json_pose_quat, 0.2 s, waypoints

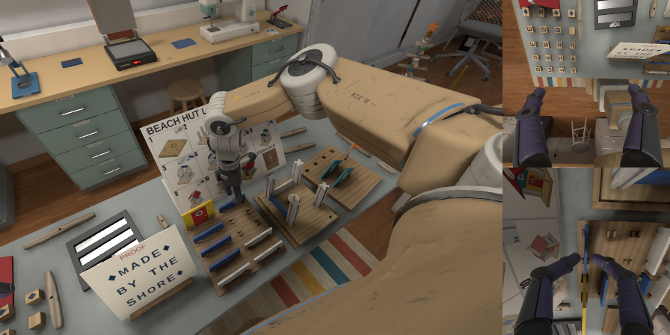R 452 -268 67, 0 0 -100, -100 8 0, 16, tips 0 -17 146, 0 15 146. L 345 222 344, 0 0 -100, 0 -100 0, 126, tips 0 75 146, 0 -74 147. Base. Head -38 48. Camera 79 -49 678, 52 -41 -75, -62 -79 0
{"right": {"position": [0.452, -0.268, 0.067], "rotation": [0.001, 0.679, -0.734, -0.001], "gripper": 0.016, "thumb": [0.000, -0.017, 0.146], "index": [0.000, 0.015, 0.146]}, "left": {"position": [0.345, 0.222, 0.344], "rotation": [0.001, -1.000, 0.000, -0.002], "gripper": 0.126, "thumb": [0.000, 0.075, 0.146], "index": [0.000, -0.074, 0.147]}, "base": [0.000, 0.000, 0.000], "head": [-0.665, 0.840]}

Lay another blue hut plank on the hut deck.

{"right": {"position": [0.453, -0.267, 0.049], "gripper": 0.010, "thumb": [0.000, -0.013, 0.146], "index": [0.000, 0.010, 0.146]}, "left": {"position": [0.346, 0.222, 0.344]}}
